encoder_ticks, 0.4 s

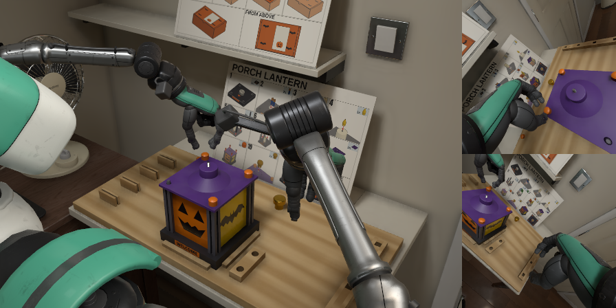R joints 100 82 -62 131 -92 84 -142, 413 -251 1116, 0 0 -100, 98 19 0, 40, tips 15 19 124, 24 74 126, 7 74 125, -10 40 66, -21 39 60. L joints 125 40 -112 95 103 -49 13, 564 69 1047, 0 0 -100, -76 65 0, 21, tips 15 -29 125, 23 -65 125, 6 -65 126, -10 -40 66, -21 -39 59. Torso joints 241. Base. Camera -119 -508 1556, 69 51 -52, 59 -81 0
3191,2986,1337,3534,999,2999,433,40,15,19,124,24,74,126,7,74,125,-10,40,66,-21,39,60,3467,2498,778,3133,3214,1495,2200,21,15,-29,125,23,-65,125,6,-65,126,-10,-40,66,-21,-39,59,241,0,0,2048

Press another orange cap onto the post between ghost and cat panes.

3191,2986,1337,3534,999,2999,433,40,15,19,124,24,74,126,7,74,125,-10,41,65,-21,40,60,3463,2499,776,3136,3209,1499,2202,21,15,-29,124,23,-64,126,6,-65,126,-10,-40,66,-21,-39,59,241,0,0,2048
